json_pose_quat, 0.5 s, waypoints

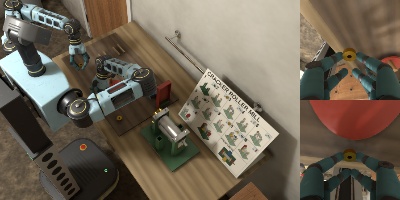R 274 -26 864, -34 0 -94, 2 -100 0, 20, tips 19 -18 130, 19 18 130, -19 7 126, -19 -7 126. L 311 151 932, -21 -27 -94, 79 -61 0, 22, tips 19 18 131, 19 -20 131, -19 -11 129, -19 12 129. Base. Camera -172 -849 2119, 40 40 -82, 70 -71 -1
{"right": {"position": [0.274, -0.026, 0.864], "rotation": [0.000, -0.985, -0.009, 0.175], "gripper": 0.020, "thumb": [0.019, -0.018, 0.130], "index": [0.019, 0.018, 0.130], "middle": [-0.019, 0.007, 0.126], "ring": [-0.019, -0.007, 0.126]}, "left": {"position": [0.311, 0.151, 0.932], "rotation": [0.076, 0.883, 0.437, -0.154], "gripper": 0.022, "thumb": [0.019, 0.018, 0.131], "index": [0.019, -0.020, 0.131], "middle": [-0.019, -0.011, 0.129], "ring": [-0.019, 0.012, 0.129]}, "base": [0.000, 0.000, 0.000]}

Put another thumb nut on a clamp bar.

{"right": {"position": [0.273, -0.026, 0.895], "rotation": [0.000, -0.984, -0.009, 0.176], "gripper": 0.005, "thumb": [0.019, -0.010, 0.128], "index": [0.019, 0.004, 0.126], "middle": [-0.019, 0.006, 0.126], "ring": [-0.019, -0.005, 0.126]}, "left": {"gripper": 0.007, "thumb": [0.019, 0.015, 0.130], "index": [0.022, -0.013, 0.129], "middle": [-0.019, -0.012, 0.130]}}
